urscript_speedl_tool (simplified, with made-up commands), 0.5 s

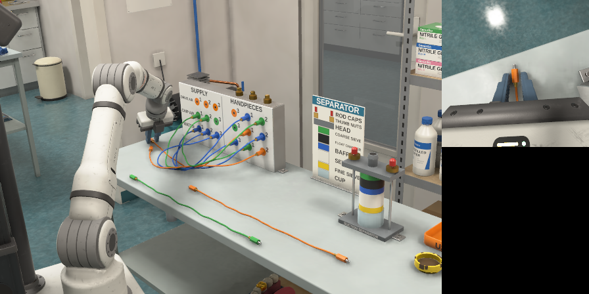R -275 706 1881, -23 87 44, 89 1 45, 19. Base. Camera 722, -2 37 93, 100 6 0

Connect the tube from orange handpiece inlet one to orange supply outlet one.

speedl(in_tool([0.000, 0.000, 0.001, 0.00, 0.00, 0.00]), a=5)
rq_move(252)
set_base([0.000, 0.000, 0.000])
